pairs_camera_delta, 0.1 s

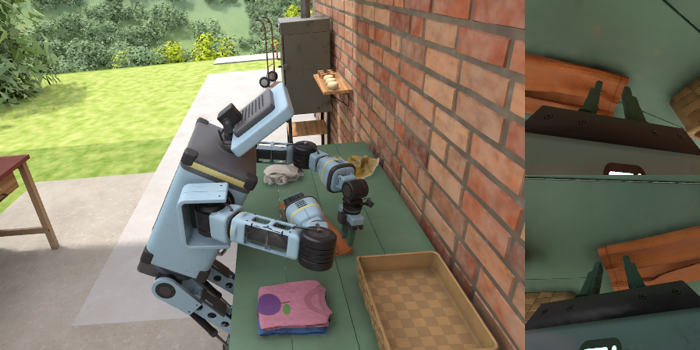R 183 271 1420, 32 82 48, -25 -41 88, 37. L 317 239 1448, -4 90 42, 26 42 -87, 36. Base. Camera 1717, -9 -89 -45

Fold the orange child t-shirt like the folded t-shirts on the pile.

R: position x=-1 y=+4 z=+4 rotation rx=+0.0 ry=+0.0 rz=+0.0 | L: position x=+1 y=+5 z=+2 rotation rx=+0.0 ry=-0.1 rz=-0.1 | base forward=+0 left=+0 turn_left=+0.0
